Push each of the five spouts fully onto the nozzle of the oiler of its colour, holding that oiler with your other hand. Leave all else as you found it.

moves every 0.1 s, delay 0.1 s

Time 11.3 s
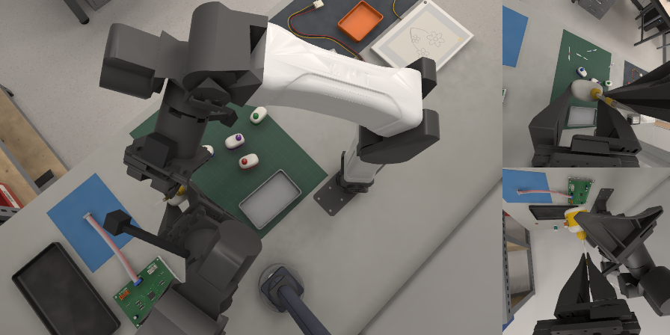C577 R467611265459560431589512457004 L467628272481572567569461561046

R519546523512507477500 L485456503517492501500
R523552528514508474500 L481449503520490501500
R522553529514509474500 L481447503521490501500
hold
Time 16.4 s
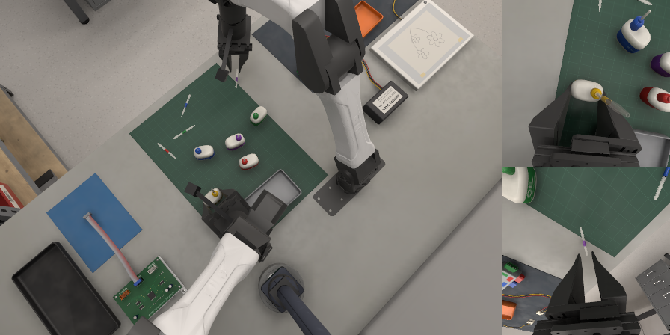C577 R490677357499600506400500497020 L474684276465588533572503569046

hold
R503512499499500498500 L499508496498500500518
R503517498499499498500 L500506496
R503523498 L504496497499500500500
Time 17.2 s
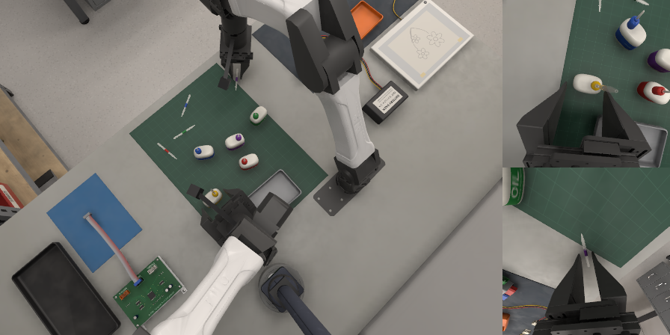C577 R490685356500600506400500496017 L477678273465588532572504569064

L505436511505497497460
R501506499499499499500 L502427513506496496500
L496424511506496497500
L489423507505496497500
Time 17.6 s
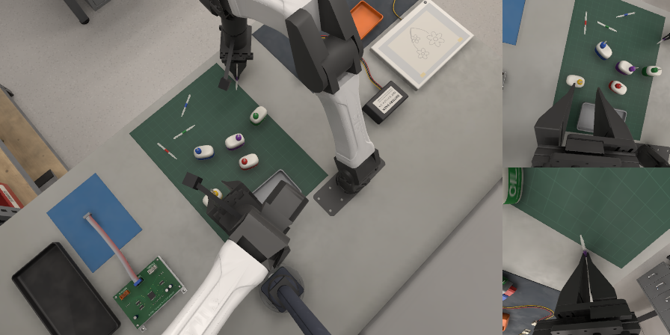C577 R490685357500600506400500496004 L479655277467587536570497571027

L484430501505496497500
L482455493503496499500
L482486486500497501500
L482520482497498502500
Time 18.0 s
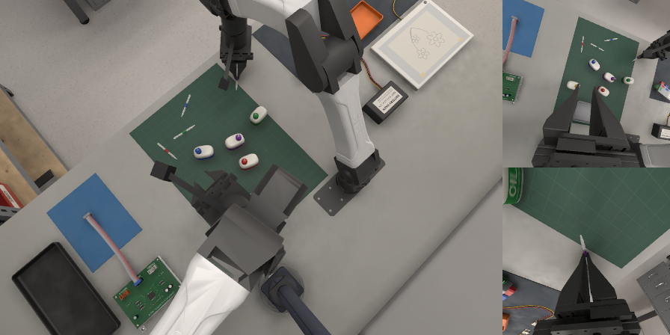C577 R490685357500600506400500496004 L474634277467586538566493574024

L481544479496499503500
L481555476496500503500
L482553474496500503500
L484540478
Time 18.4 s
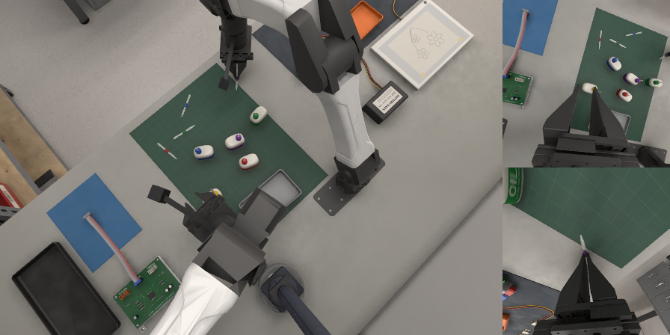C577 R490685357500600506400500496004 L467651269463587532566500575024

L487528483499499501500
L493514490
hold
L497501498500500500500
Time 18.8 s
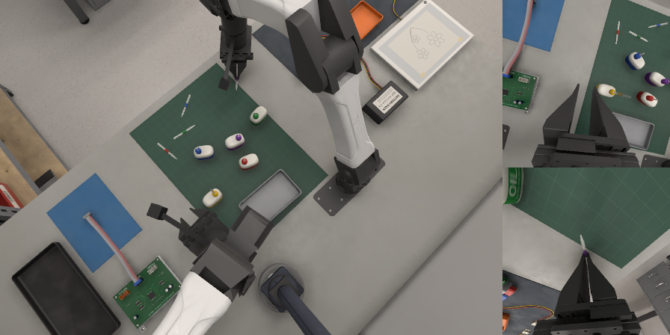C577 R490685357500600506400500496004 L464661264462587530566503575024

hold
hold
R499493500500499500500 L494495492
R498481500501498500500 L486491483500499500500
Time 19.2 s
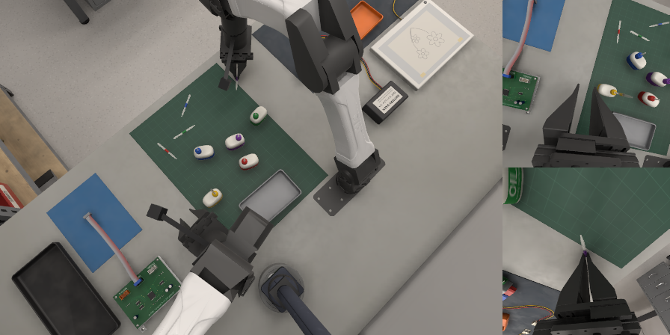C577 R490685357500600506400500496004 L463661263462587530566503575024

R494472497502495500500 L475487473501494498500
R489467491502489501500 L465487469502487495500
R479469479501478501500 L455489470504476490500
R470473467501468500500 L448491474507467486500
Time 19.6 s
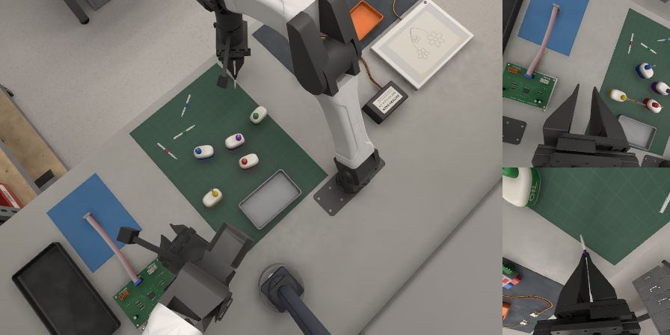C577 R488678353501600506401502486004 L453656254462588528557499582024

R464478455501459500500 L447489476510461484500
R463483448501454499500 L450486475512459484500
R467485443500451498500 L453486471513457485500
R470485442500452498500 L457486469515457486500
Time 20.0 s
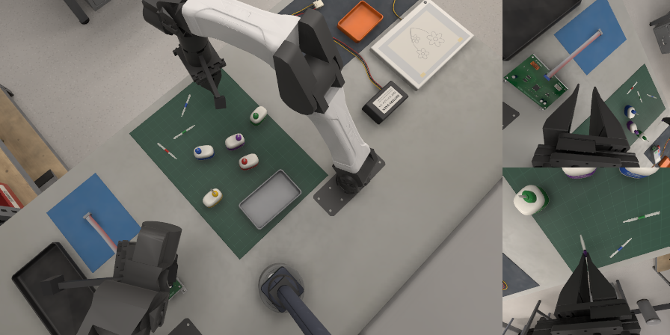C577 R474670335498600507424503435004 L432652244467592522505479598024

R475487441500452498500 L461486466516458487500
R477489439500451497500 L465486462517458487500
R480490437501451497500 L471486461517458488500
R482490435501451498500 L475487460517458489500
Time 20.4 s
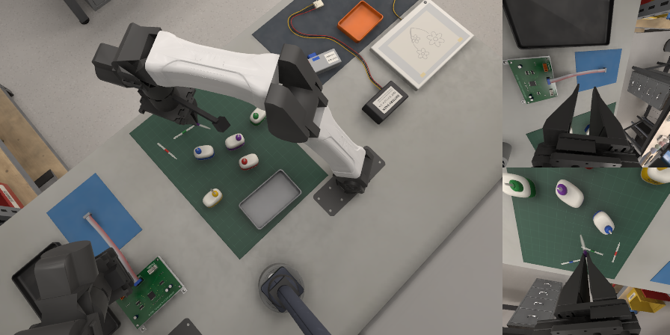C577 R465664312496600506479505402004 L417648230470593523447464577024

R487492436501453498500 L479486463518459491500
R492499441501457498500 L482485471517464492500
R495514453500467499500 L482483494514474493500
R499529468500478499500 L480481518510485495500
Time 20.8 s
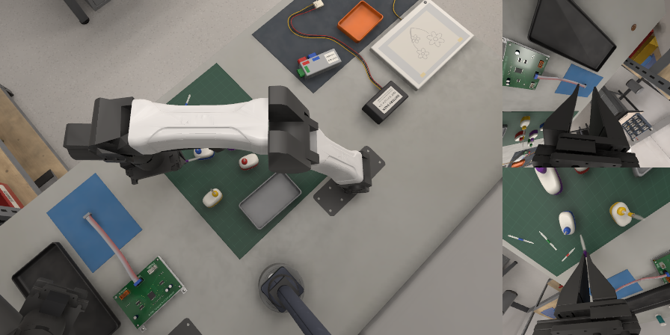C577 R460662288494600505538507408004 L409643218468590528414460530024

R502536484500489500500 L478482541507496496500
R502536493 L478483556506503498500
R501532498500498501500 L479488566505507498500
R501528500500499500500 L482493568504508498500
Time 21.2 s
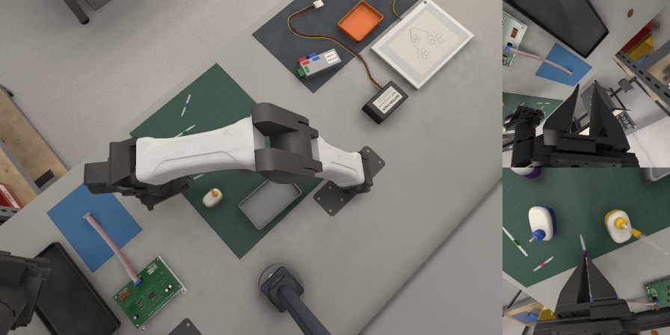C577 R461678282496600504550506414004 L401637234470589534411462523024

R501521500 L484498569504507498500
R503518499 L488501565504506498500
R503513501500499498500 L493504551503505499500
R503509501 L496504536503503499500
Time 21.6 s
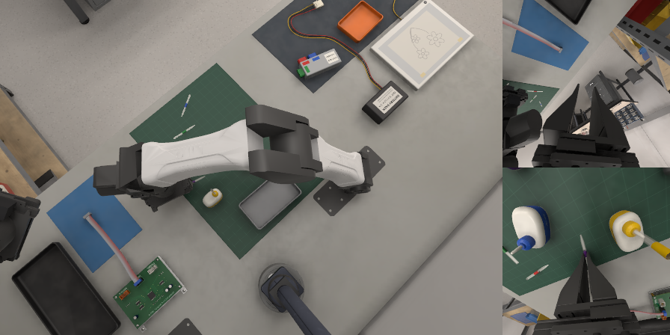C577 R460684282494600504550506414004 L395636258476588540412463530024

L499503521502502499500
R503507501
hold
L499499505
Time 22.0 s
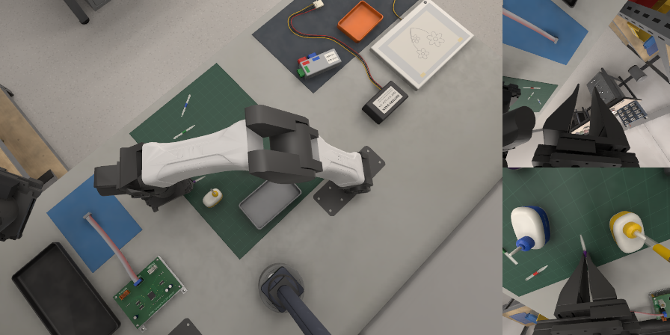C577 R460684282494600504551506414004 L394637264478588542412463531024

R503507500500499498516
hold
hold
hold
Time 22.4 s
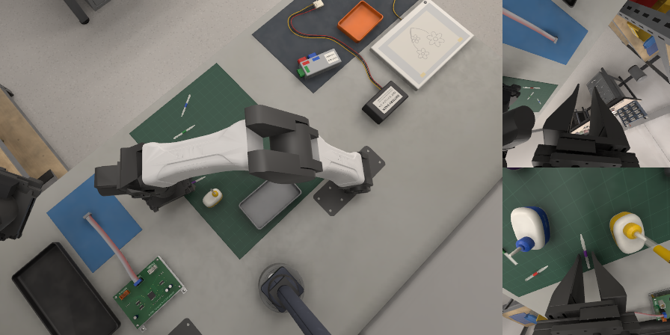C577 R460684282494600504551506414020 L394637264478588542412463531024

R502504500
R500493498500499500500
R498480497500500502500
R499466495499503503500
R503455492498508503500
R513446488496519504500
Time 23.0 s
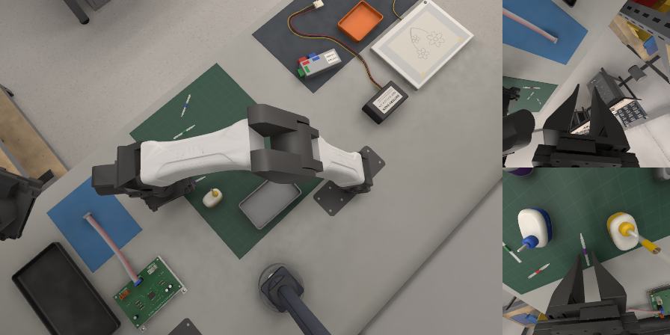C577 R461680282495600504550506413020 L394637264478588542412463531024

R523442485495529505540 L501500505
R534444481493539503540 L507503509499503499500
R540448481492545501540 L516509514496506498500
R539460491492545498500 L528517521493510496500
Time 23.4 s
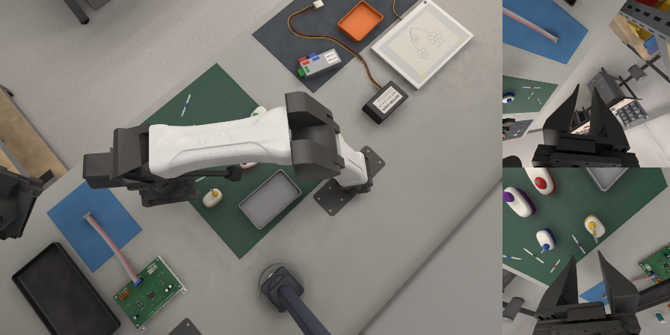C577 R469660277493600500515501401051 L395638265479588542413464532024

R532473506493542496500 L539523526491513496500
R519491530494539493500 L548527529489516496500
R509505548494534491500 L554529529488517496500
R507514559494531490500 L556529525487517497500
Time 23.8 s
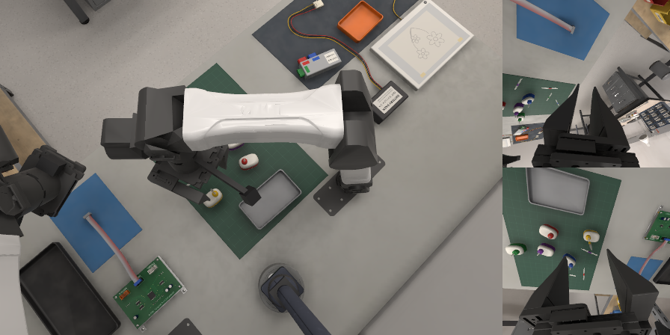C577 R481649279496600495458493409069 L409646274490593534418473550024

R512518562493529490500 L557529520487517498500
R518519562491529491500 L559530514486517498500
R524519560490530491500 L561531510486517499500
R530520556490529492500 L562532506486516500500
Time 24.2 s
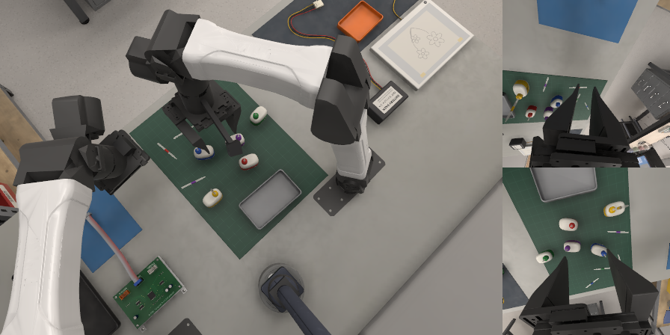C577 R484655304502599486426493434069 L431657283500598519432486572024

R531519550490527493500 L559533502487516501500
R527515538491522495500 L550535497488514501500
R519511524493515496500 L538536494490511502500
R511506510496509497500 L524530494
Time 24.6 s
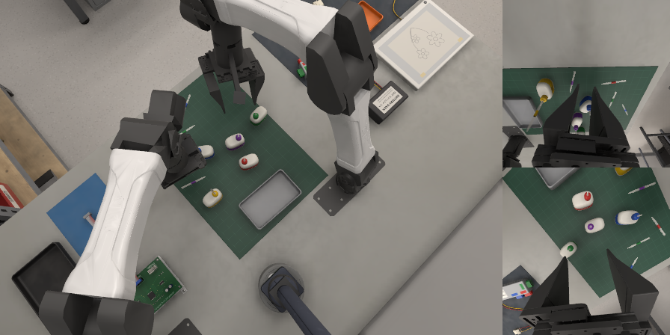C577 R494661325503597475407493464069 L453670285502600502449499586024

R505504502 L511524494496503501500
L503516495
hold
hold
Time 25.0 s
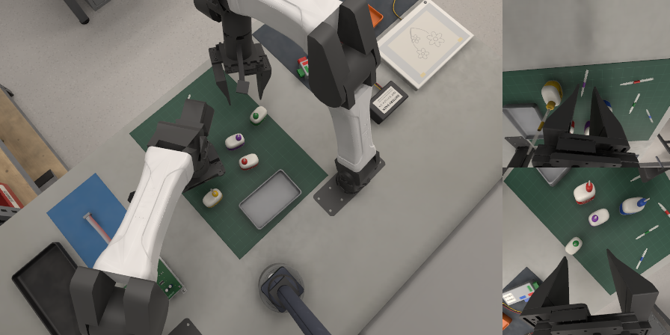C577 R497662328502596473405494471069 L460677283501600497455503589024

hold
L501511498
L502517497498501500500
L501521497
L501522498
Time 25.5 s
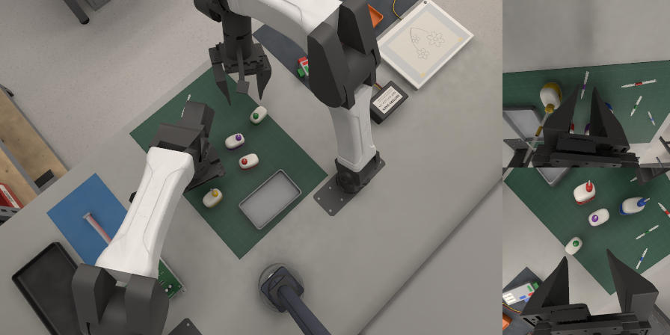C577 R497662328502596473405494471069 L460679283501600497455503589024

L501519500
L501516499
L502512498
L501510497
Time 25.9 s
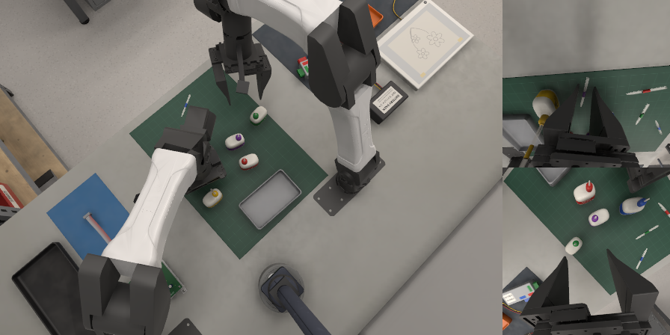C577 R497662328502596473405494471069 L460685283501600497455503589024

L501510497
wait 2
L500505499500501500500
L500500501501500500476
L500500501
hold
L501500502501501500500
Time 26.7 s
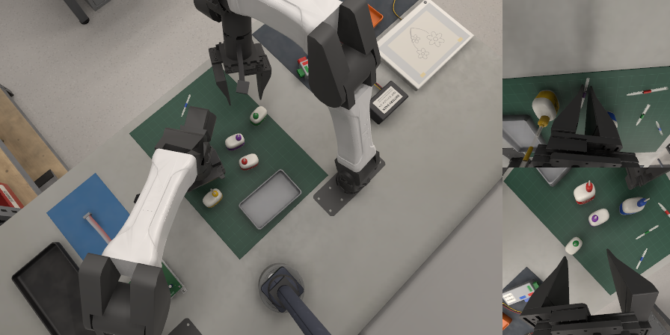C577 R497662328502596473405494471069 L460685283501600497455503589004

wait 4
L500492502
L500484503502500500500
L501474507506499502500
L501465513512496504500
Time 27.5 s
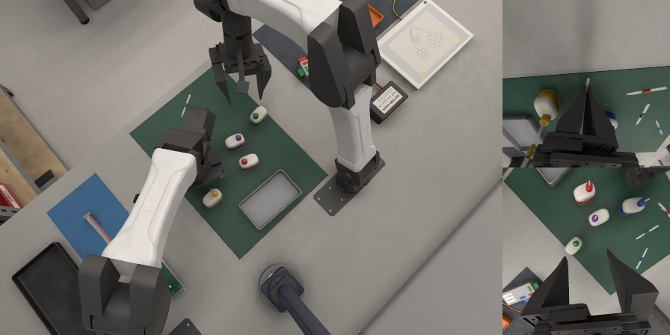C577 R497662328502596473405494471069 L460683283501600496455504589004

L501460523522491507500
L503458532531487508500
L506455535539482507500
L508451532543478505500
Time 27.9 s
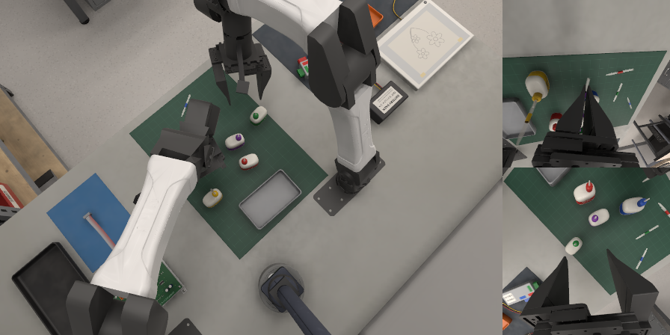C577 R497662328502596473405494471069 L460671291492598520447479582004

L509447525544476500500
R500503497498500499500 L509443520545476495500
R496504491497497498500 L508440512545476491500
R491505484497494498500 L507438506544477487500
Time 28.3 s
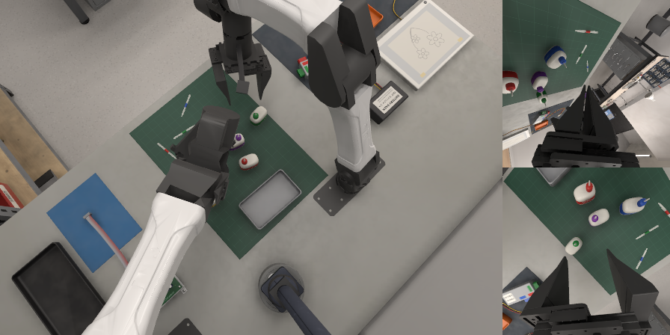C577 R497662328502596473405494470069 L464653302476571566428442537004

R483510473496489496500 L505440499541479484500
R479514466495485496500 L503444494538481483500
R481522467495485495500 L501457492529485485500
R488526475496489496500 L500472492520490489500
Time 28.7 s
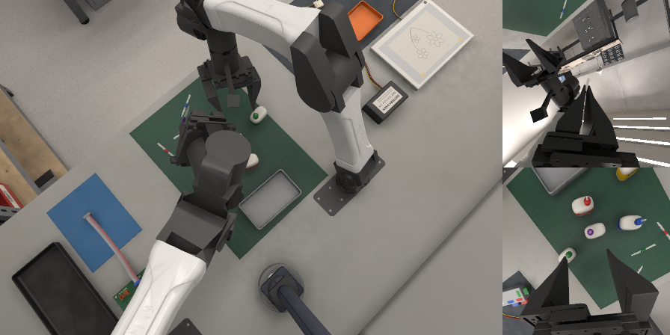C577 R492666319510595470409497458069 L466630304463533587414452482004

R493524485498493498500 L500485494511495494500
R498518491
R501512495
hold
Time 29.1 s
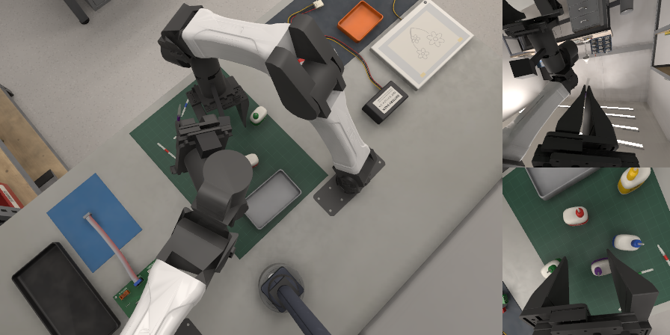C577 R488673312516594469414498449069 L466623302458521588412465467004

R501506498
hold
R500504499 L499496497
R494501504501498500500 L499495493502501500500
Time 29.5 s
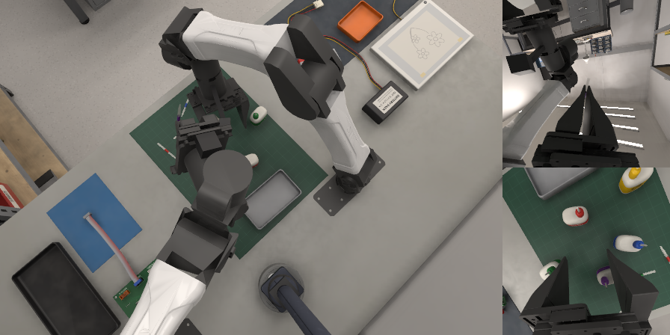C577 R488674312516594469414498449069 L466624302458521588412464467004

R486497510504496502500 L499493488503503502500
R474493520507493506500 L498491485504503502500
R466491525509492508500 L497490485504503502500
R468497523508492506500 L498492490503502501500
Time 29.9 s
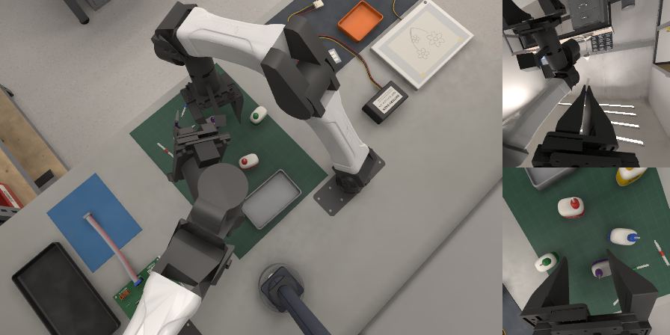C577 R483673316514596474416497445069 L465622298460519590412463468004

R475504517505493502500
R487511508
R497512502499498496500
R504508497
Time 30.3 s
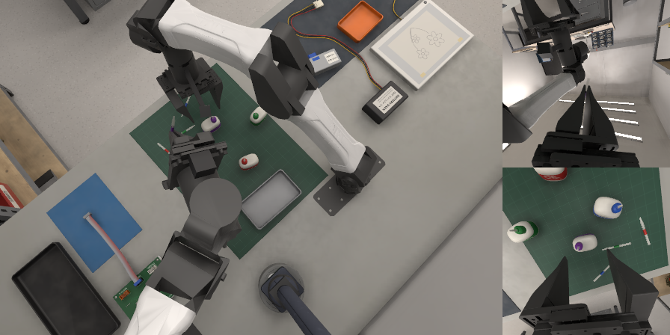C577 R471673324507598484421496439069 L465620296461516590412463469004

hold
hold
hold
R505509495498501496500 L502498500
R505518493497503495500 L502497501
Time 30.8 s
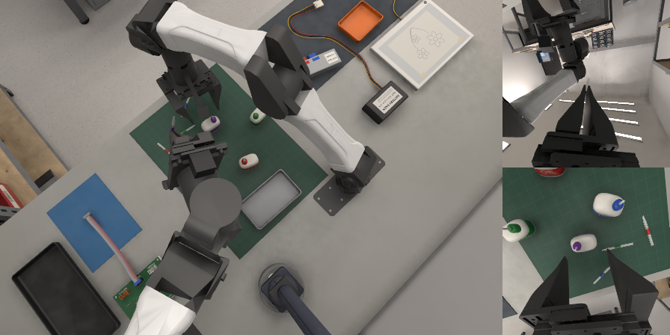C577 R471675324508598483421496439069 L465620296461516590412463469004

R507524490496504494500 L503498502
R508525489496503494500 L503499502
R506517491497502497500 L502499503500500499500
R502508494
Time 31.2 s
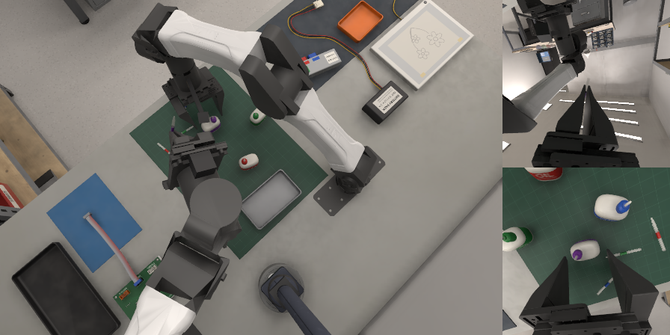C577 R473681322512597480418499442069 L465620296461516590412463469004

L503500502
R499501497500500501500 L503500501500501500500
R499500497500500501475
hold
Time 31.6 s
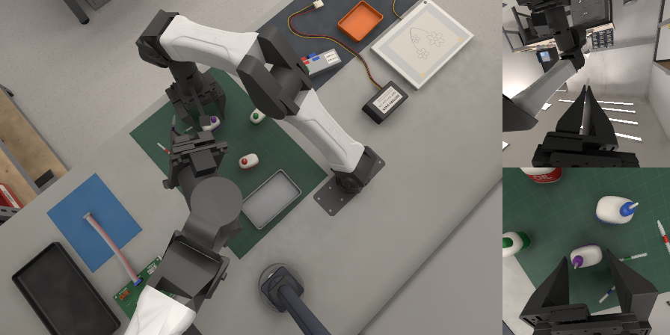C577 R474683321513597479418499443069 L465620297461517590412464469004

hold
R499497497500501501494
hold
R498497498500500501500
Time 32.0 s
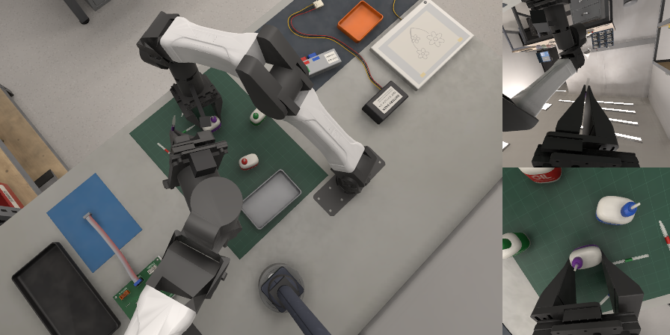C577 R474684321513597479418499443046 L465620297461517590412464469004

R498497498
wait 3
R498488498
R498479498
R495469498500504503500
R491464497499511506500
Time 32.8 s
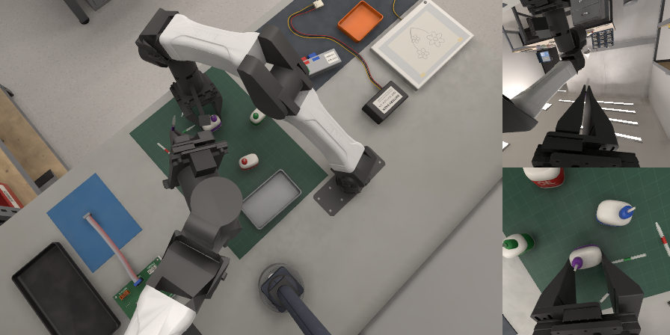C577 R474681321514597478417499444046 L465620297461517590412464469004

R482460491497521510500
R475458486494532512500 L501500502
R470454484490540513500 L499501506
R471451483485543512500 L498502511
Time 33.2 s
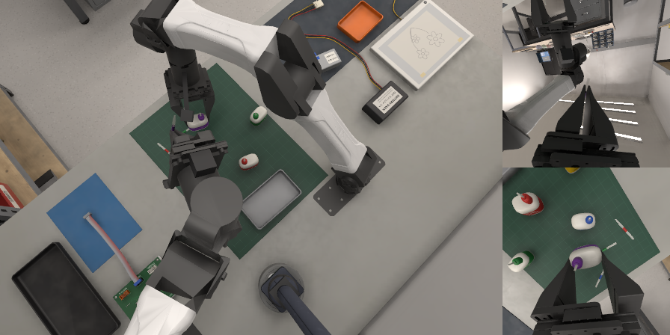C577 R467667316495596472405487473046 L465620297461517590412464469004

R473447483481542511500 L494503518501500500500
R477446481478537510500 L490503523
R482454473481525508500 L490501521
R487466465485512505500 L493499515
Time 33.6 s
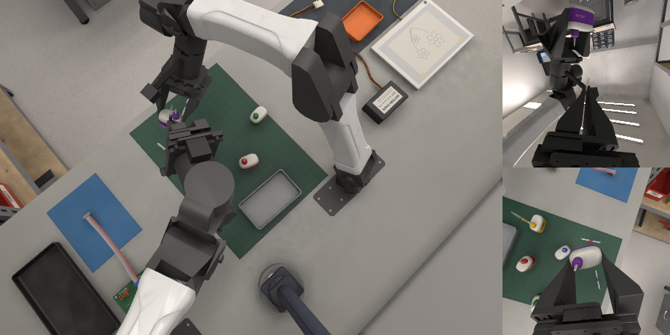C577 R456648309464584459408475529046 L462623303461517590412464469004

R492479466491502503500 L496497509
R496488470496497502500
R499493480499496501500 L500498504501500501500
hold
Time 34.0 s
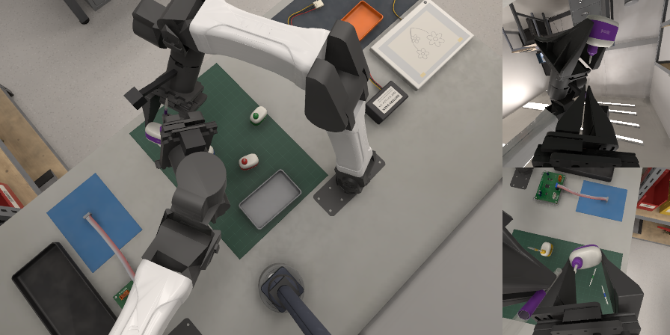C577 R453643298461579452409476535046 L460623305461517590412464469004

hold
hold
R501490497501499503500 L499499502500500501500
R502487497502499504500 L499500501499500502500
R503484497502498505500 L499501501499501502500
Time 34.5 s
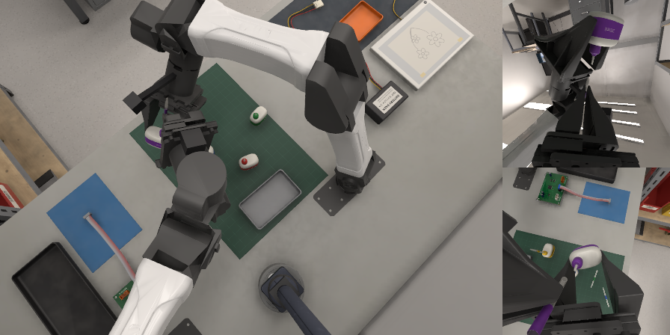C577 R453642297461579452409476534046 L460623305461516590413463469004

R504485497502498505500 L499501500498500502500
R503488497502498504500 L500502500
hold
L499500501
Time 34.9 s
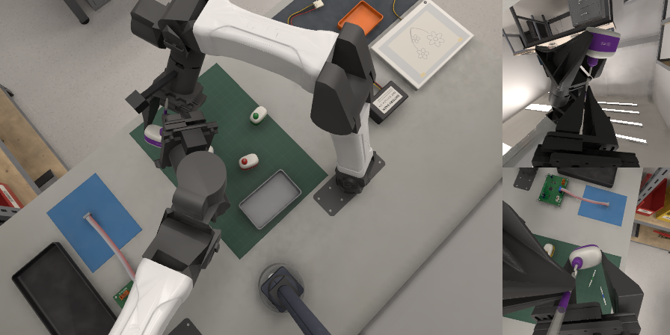C577 R454639296459578453410472533046 L460623305461517590413461470004

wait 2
R502497500501500501500 L500502500499500501500
R502500501502500500500 L499503500498500501500
hold
R501499500501500500500
hold
